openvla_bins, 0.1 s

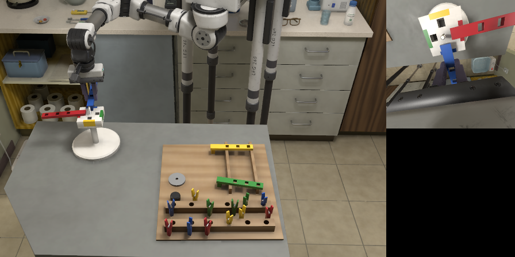R -357 -112 1457, 1 76 65, -100 5 -5, 20. Base. Camera 1030, 0 -76 -64

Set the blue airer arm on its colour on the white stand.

128 131 131 128 128 128 33 128 128 128
